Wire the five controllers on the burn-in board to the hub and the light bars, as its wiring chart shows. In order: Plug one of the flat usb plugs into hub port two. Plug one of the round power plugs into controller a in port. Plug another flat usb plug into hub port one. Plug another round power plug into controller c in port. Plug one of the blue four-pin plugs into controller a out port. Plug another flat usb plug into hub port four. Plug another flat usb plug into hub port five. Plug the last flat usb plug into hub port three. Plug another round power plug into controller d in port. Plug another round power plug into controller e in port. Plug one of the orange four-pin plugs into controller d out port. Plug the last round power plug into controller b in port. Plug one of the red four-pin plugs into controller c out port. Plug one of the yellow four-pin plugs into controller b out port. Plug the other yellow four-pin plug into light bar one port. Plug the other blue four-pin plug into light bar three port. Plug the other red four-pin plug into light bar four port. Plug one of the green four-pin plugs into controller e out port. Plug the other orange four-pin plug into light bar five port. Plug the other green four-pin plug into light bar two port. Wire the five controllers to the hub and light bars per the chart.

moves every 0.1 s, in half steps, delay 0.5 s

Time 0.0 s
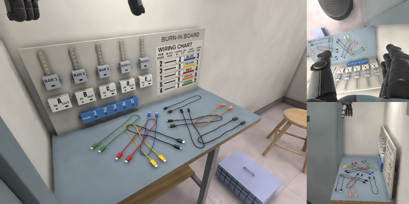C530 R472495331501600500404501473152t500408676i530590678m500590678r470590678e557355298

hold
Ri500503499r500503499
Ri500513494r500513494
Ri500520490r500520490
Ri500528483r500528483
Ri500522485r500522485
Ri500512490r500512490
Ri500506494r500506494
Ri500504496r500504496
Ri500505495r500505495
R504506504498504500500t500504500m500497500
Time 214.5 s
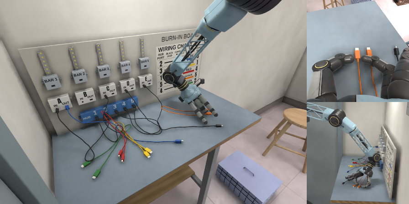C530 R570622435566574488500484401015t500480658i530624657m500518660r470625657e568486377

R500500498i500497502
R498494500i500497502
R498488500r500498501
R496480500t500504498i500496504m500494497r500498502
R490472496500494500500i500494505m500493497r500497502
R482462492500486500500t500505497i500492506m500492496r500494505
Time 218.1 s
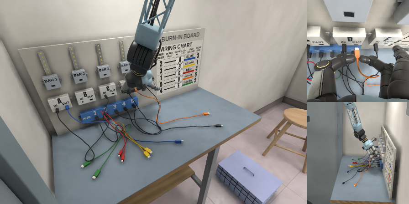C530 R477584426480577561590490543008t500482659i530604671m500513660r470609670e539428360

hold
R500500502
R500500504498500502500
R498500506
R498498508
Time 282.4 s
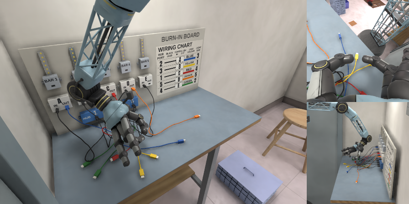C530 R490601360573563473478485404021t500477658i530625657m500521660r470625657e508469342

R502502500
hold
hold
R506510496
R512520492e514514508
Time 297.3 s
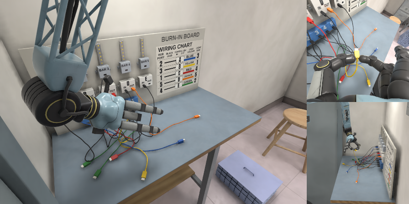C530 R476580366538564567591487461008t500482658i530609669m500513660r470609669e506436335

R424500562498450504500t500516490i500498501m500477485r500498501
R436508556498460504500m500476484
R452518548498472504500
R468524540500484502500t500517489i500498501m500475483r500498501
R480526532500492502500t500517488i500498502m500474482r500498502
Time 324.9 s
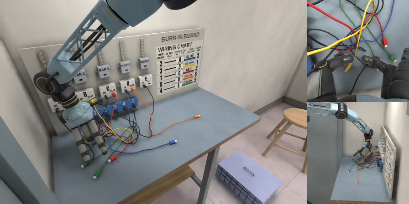C530 R437611373526597505538495408020t500477658i530625657m500521660r470625657e512481345

hold
hold
R502508500t500501500
R506514502
R506516502
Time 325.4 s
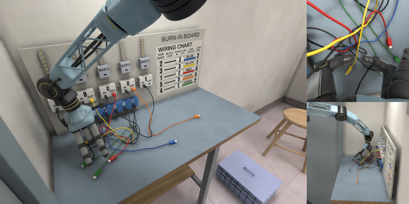C530 R437616374526597505538495408020t500477658i530625657m500520660r470625657e511485344

R504510504
hold
hold
Rt500502500m500498500
Rt500505500m500495500
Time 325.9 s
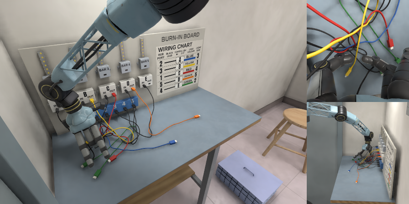C530 R437618375526597505538495408020t500477658i530625657m500520660r470625657e511486343

Rm500495500
Rt500504500m500495500
Rt500504500m500495500
Rm500495500
Rt500504500m500495500
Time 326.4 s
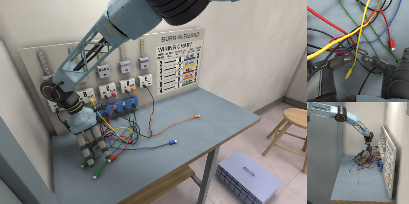C530 R438619375525597505538495408018t500478658i530625657m500520660r470625657e512487343

Rt500504500m500495500
Rt500504500m500495500
Rt500505500m500495500
Rt500505500m500495500
R502494500t500505499m500495499
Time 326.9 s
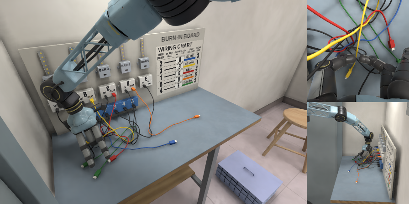C530 R438619375525597505538495408005t500484658i530625657m500512660r470625657e512487343

R502486498t500506499m500495499
R504476496t500505496i500499501m500492495r500499501
R504468494t500513490i500495504m500479485r500494505
R508458490t500520484i500493506m500468474r500493506
R512452486t500523482i500493506m500465470r500493506
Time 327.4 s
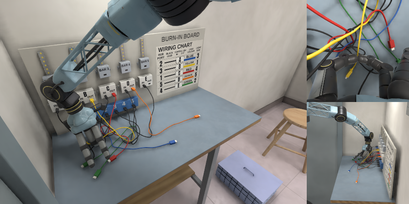C530 R438619375526597505538495408000t500489659i530625657m500507661r470625657e512487343

R514452486i500492506r500492506
R512456486i500492506r500492506
R508470492i500492506r500492506
R506484496i500492505r500492505
Ri500492505r500492505
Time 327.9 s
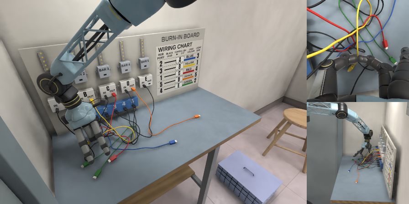C530 R439611373525597506538495408000t500490659i530620661m500507661r470619661e513479347

Ri500493504r500494504
Ri500493504r500493504
Ri500494503r500495502
Ri500495502r500498501
Ri500496502r500498501
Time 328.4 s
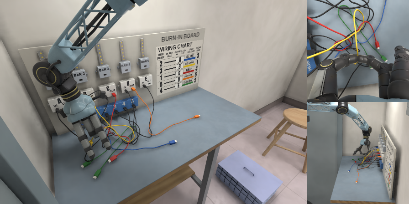C530 R442603371525597505538495408000t500490659i530608670m500507661r470608670e516468350

R502498500i500496502r500496502
R506490494498496500500r500497501
R514478488496492502500r500498501
R524466482494486504500r500498501e524446520
R532460478492478504500i500499500r500497501e532438524
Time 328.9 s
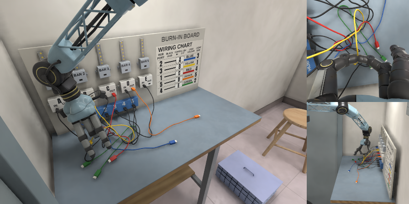C530 R442603371526597505538495408000t500490659i530598675m500507661r470601674e516468350

R542470472490468502500r500498500
R550486468490458500500r500499500
R556500468492450500500
R558506466494444500500
R560512464494440500500
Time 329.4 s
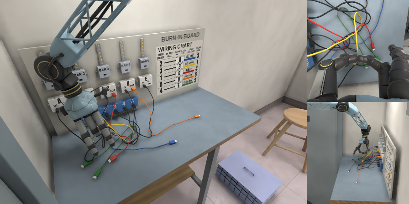C530 R445598368523597504545493411000t500490659i530595676m500507661r470597676e519462353

R562512466494440498500
R562512466494442498500
R562514468494442498500
R560516474494442496500
R558520478494442496500
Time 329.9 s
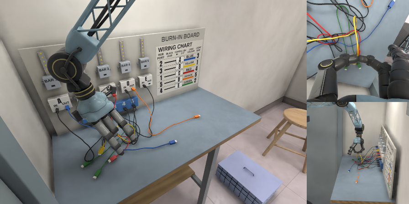C530 R459596359520598508579488440000t500490659i530595676m500507661r470595676e529450359

R558524484494442496500
R558528488494442496500
R554528492496444496500
R550530496498446494500
R536532502498458496500
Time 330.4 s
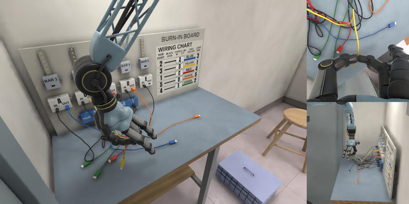C530 R476600351516598513599485492000t500490659i530595676m500507661r470595676e535444363

R522532510498472498500
R508534516498486498500
R498534520
R492532522500500500500
R492530520
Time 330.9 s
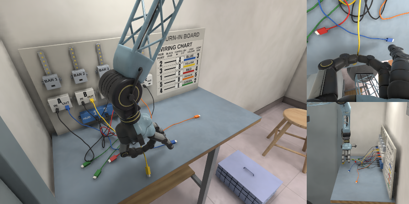C530 R490608349512598517588481543000t500490659i530595676m500507661r470595676e539444365

R494526516
R494520514
R496512508
Rt500522482m500466471
R500500502t500515487i500508496m500475480r500508496
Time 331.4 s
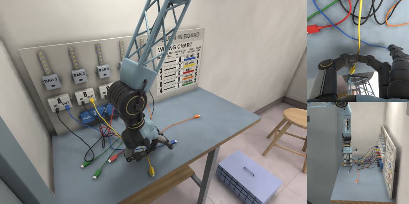C530 R490617354512598517583481552000t500490659i530595676m500507661r470595676e539450366

Rt500501495i500517491m500495493r500520489
Rt500490498i500522487m500511498r500522487
Rt500489499i500520487m500514499r500516489
Rt500488501i500515489m500515501r500513489
Rt500494501m500507502
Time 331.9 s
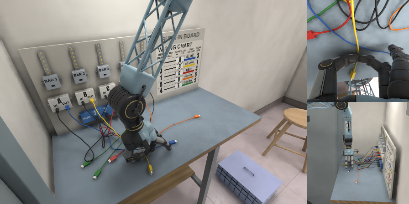C530 R489621356512598517584481552000t500490659i530595676m500507661r470595676e539455366

Ri500504496m500501501
Rt500501500
Rt500501500i500503497
Ri500505496
hold
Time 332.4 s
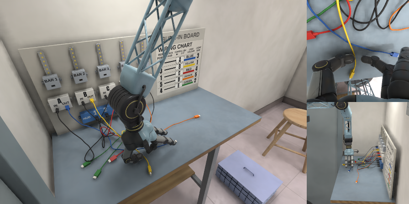C530 R489621356512598517584481551015t500480657i530621661m500519659r470618662e539455366

Ri500503497
R500500500
R498506498
R494510496
R496508496
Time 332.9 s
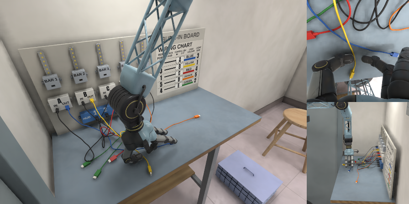C530 R489621356511598517584481551018t500478658i530623658m500520660r470624657e539455366

Rt500501500m500498500
R500500500t500505500m500495500
Rm500495500
Rm500495500
Rt500504500m500495500
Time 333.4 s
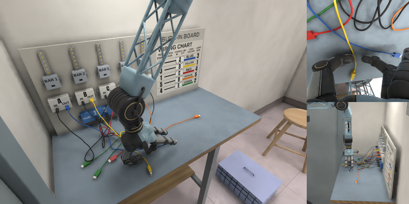C530 R488622356512598517584481551018t500478658i530625657m500520660r470624656e538456366

Rm500495500
Rt500504500m500495500
Rt500504500m500495500
Rt500504500m500495500
R502492500t500504500m500495500
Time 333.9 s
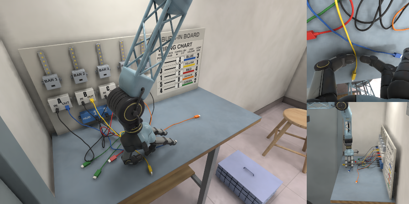C530 R488622356512598517584481551008t500483658i530625657m500514660r470624656e538456366

R502480500500498500500t500505499m500494499
R506468504500496500500t500506499
R514462506500490500500t500505496i500498502m500491494r500500501
R530464514500476500500t500514490i500493506m500478484r500497503
R546466522502460498500t500521484m500467473r500493506
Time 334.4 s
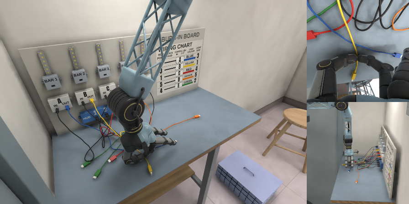C530 R488622356512598517584481551000t500487658i530625657m500508661r470624656e538456366

R560470528502448498500t500523482i500492506m500465470r500493506
R566472530500442498500i500492506m500466471r500492506
R570474532500444498500t500522483i500492506r500492506
R568478532500446500500i500492505r500492506
R566488532500452500500i500492505r500492505e556472516
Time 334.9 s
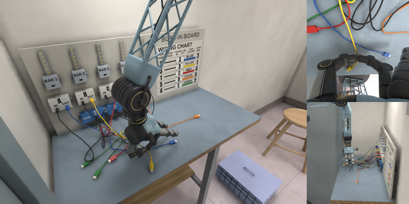C530 R493614358509598519576481562000t500488659i530621660m500507661r470623658e541448367

R564496536500460500500i500492505r500492505e554482516
R560502536500466500500i500492505r500492505e552490516
R558504536500468500500i500492505r500492505
R560506536500468500500i500493503r500492505
R560506538500468500500r500494503
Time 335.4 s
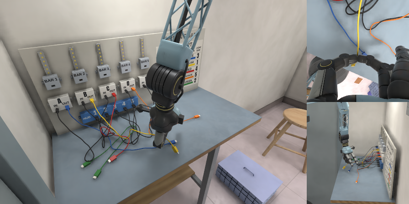C530 R510607366499598522535480591000t500489659i530609669m500506661r470612667e552434369

R560506536500470500500i500497501
R558506536500470500500i500498501
R552508532500472500500i500498501r500498501
R538512528500476500500r500498501
R516522516500484500500
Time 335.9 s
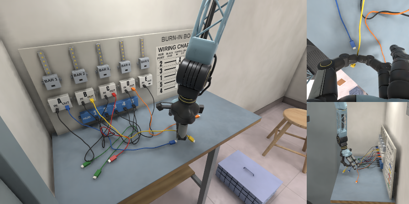C530 R526608376492598520503480598000t500489659i530598675m500506661r470600675e566431374

R496530506
R484534502502498500500r500499500
R480534500
R480530498e490534506
R484522498
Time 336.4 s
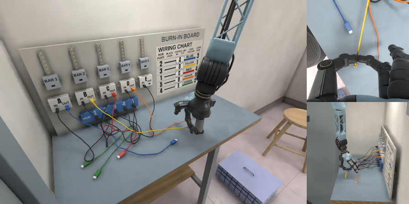C530 R539611384487598518479480596000t500489659i530595676m500506661r470596676e578431377

R490514498
R494506500m500467472
Rt500515488i500508496m500476481r500508496
Rt500501496i500517491m500496493r500517491
Rt500491499i500522487m500511499r500522487
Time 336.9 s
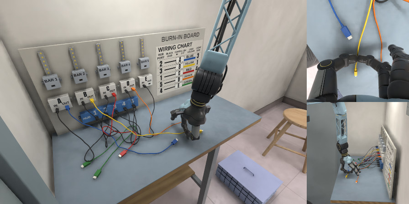C530 R535619384487598518477480595000t500489659i530595676m500506661r470595676e576440378

Rt500490499i500519487m500514499r500519487
Rt500489501i500514489m500515501r500514489
Rt500494500i500509492m500507501r500509492
Rt500498500
Rm500499500
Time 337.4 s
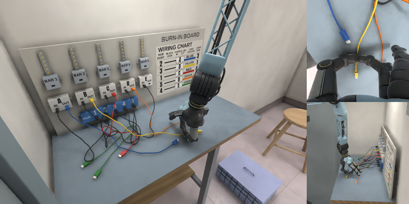C530 R533620384487597518477479595000t500487658i530606671m500508660r470606671e575442378

hold
hold
hold
hold
Rt500503499i500499502m500495498r500499502
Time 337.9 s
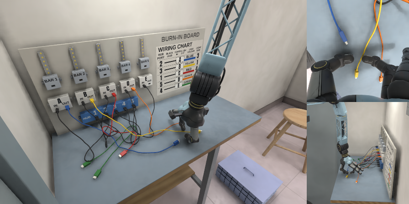C530 R533620384487597518477479595020t500478657i530624657m500521660r470624657e575442379

Rt500501500i500500501m500499500r500501500
Rt500502499i500499501m500497499r500499501
Rt500506497i500495504m500491496r500495505
Rt500500501i500500499m500499500r500499500
R500494500t500503499i500501499m500495498r500500499
R500484498t500498502i500509492m500505503r500504496
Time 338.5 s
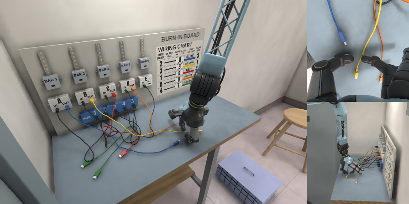C530 R533620384487597518477479595016t500479657i530625657m500518659r470625657e575442379

R502474500500506502500
R502468502500514504500i500505496
R504472502498524506500i500503497
R504480500498538510500i500501499
R506488502500548512500
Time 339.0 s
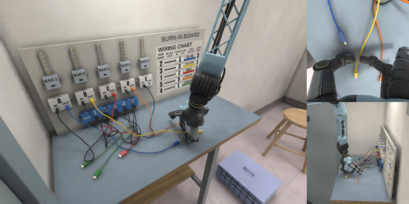C530 R533620384487597518477479595009t500481657i530618663m500513657r470622659e575442378

R508494502500554514500
R508498500502556514500e592546516
R506500502504558514500e592554514
R506500502506558516500
R506500500508558514500
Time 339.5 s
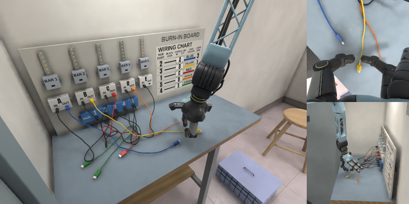C530 R534613385486597521500479598015t500480658i530625657m500518660r470624657e582437379

R506500500510558512500
R504498502510558512500
R504500500512558512500
R504500500514558510500e518564502
R502500500514558506500
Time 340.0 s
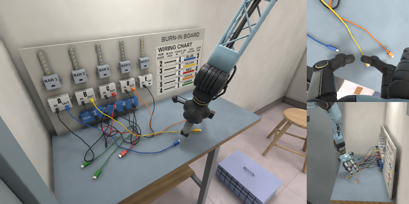C530 R536612385487594531553480583015t500480658i530625657m500518660r470624657e603449382

R504500500514558504500e492560500
R504500500514556504500
R504500502516558502500
R502500502516558500500
R500502500516558498500e466558496
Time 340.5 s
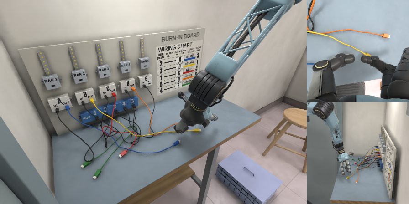C530 R537612386497590543587481545015t500480658i530625657m500518660r470624657e613464383

R500500502516558498500
R502500504514558496500
R500500504514558494500
R502502504514558492500e460552490
R502500504512558490500
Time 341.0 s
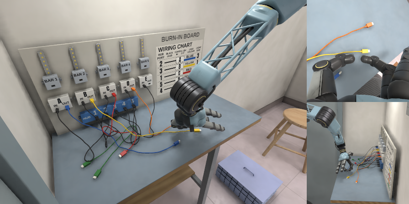C530 R539612386520585549598482491015t500480658i530625657m500518660r470624657e609479383

R502500504510558490500e438510496
R502500506510556488500e416476500
R500498508510556488500e412464500
R502498506508558488500e428478496
R504498508506556488500e444496492
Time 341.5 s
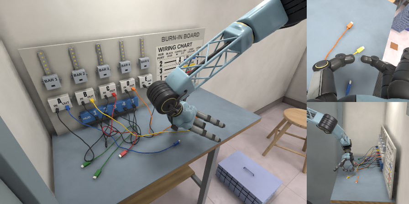C530 R540612387551577539574484435015t500480658i530625657m500518660r470624657e600493381

R504500508502548490500e458502492
R502500506500538492500e464498494
R502500504500524494500e474494496
R502498502502512498500
hold
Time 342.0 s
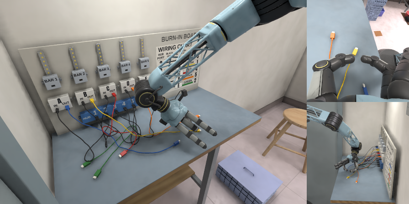C530 R542611388573567512528486405015t500480658i530625657m500518660r470624657e582491380

R500500500500502500500
hold
hold
hold
R500500506500504500500t500497500m500503500
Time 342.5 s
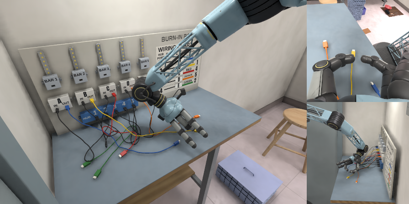C530 R542611389577563493502487401015t500480658i530625657m500518660r470624657e574490378

R498500512498512500500
R494500516498516500500
R494500518500518500500
R494500516500516500500
R496500512500512500500
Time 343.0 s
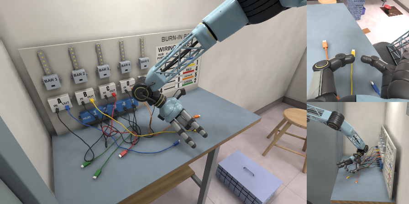C530 R542611389577563493502486401015t500480658i530625657m500518660r470624657e574491378

R498500506500508500500
R500500504
hold
R500500500
hold
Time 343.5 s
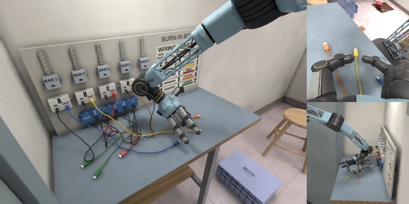C530 R541611393575563481487485402020t500477658i530625657m500521660r470624657e573494377

hold
R508508498
R516520496
R522530492
R524534492
R520532494
R514526496
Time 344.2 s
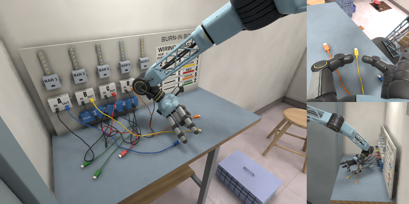C530 R540611393575563479485485402020t500477658i530625657m500521660r470624657e573495377

R506520498
R502514498
R502508498
R502504500
hold
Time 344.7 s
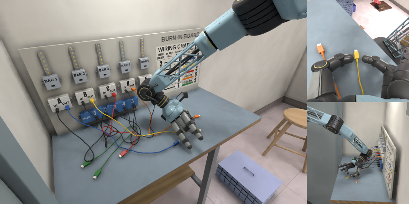C530 R546619392575563479485485402021t500477658i530625657m500521660r470624657e575499376

hold
Rt500502500m500498500
Rt500506500m500495500
hold
R500502498m500495500
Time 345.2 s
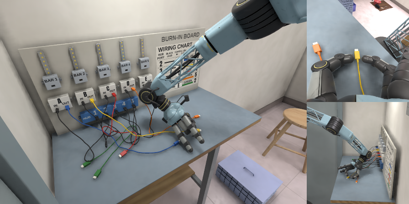C530 R547622392575563479485486402020t500477657i530625657m500521660r470624657e575501376

Rt500503500m500495500
Rt500503500m500495500
Rt500502498i500499501m500494496r500499501
Rt500510493i500495504m500482488r500495504
Rt500518487i500493506m500471478r500493506
Rt500520486i500493506m500470477r500492506
Rt500522485i500492506m500468477r500492506
R502498500i500492506r500492506
R500494500i500492506r500492506
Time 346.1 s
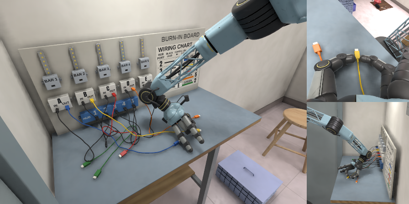C530 R546622392575563479485486402009t500482658i530625657m500515661r470624657e575501376

R498486500i500492505m500469478r500492506
R492478500i500492505r500492505
R484470498502494500500m500470480r500492505
R474462492500486500500t500518487i500492504m500475484r500492505
R460452484500476500500t500515490i500492505m500479488r500492505
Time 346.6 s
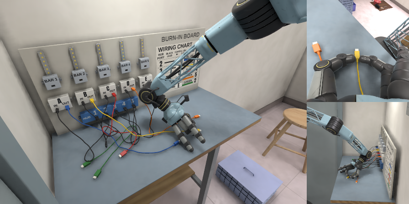C530 R546622391575563479485485402008t500482658i530614666m500513659r470619662e575501376

R446444480500466500500t500512492i500492504m500484491r500492505
R436440476500460500500m500485492r500491504e454450498
R430436472500456498500i500500499r500491504e448448494
R430434472500454498500t500511493i500500499e448444492
R432434470500454498500t500512492i500499500m500483490
